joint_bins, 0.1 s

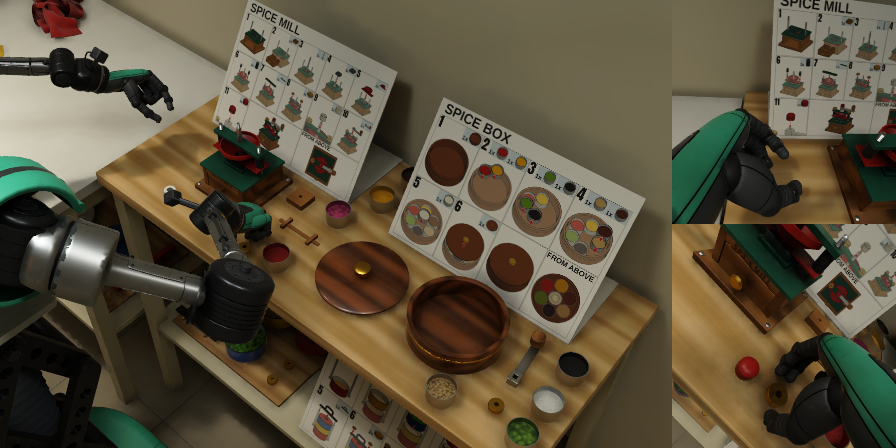R joints 56 50 -91 105 25 -48 65, 457 -136 20, 0 0 -100, 97 25 0, 40, tips 15 20 124, 24 74 126, 7 74 125, -10 41 66, -22 40 59. L joints 43 61 -64 96 58 -22 67, 550 198 127, 16 -66 -73, -98 -22 -2, 15, tips 15 -26 124, 15 -69 125, 7 -43 74, -10 -41 66, -21 -39 59. Torso joints 414. Base. Camera -250 -994 1231, 52 45 -72, 66 -75 0

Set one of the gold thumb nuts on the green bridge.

127 128 128 127 127 129 128 107 128 128 128 128 128 128 128 128 128 128 128 128 128 128 128 128 128 128 128 128 128 128 40 128 128 128 128 128 128 128 128 128 128 128 128 128 128 128 128 128 128 128
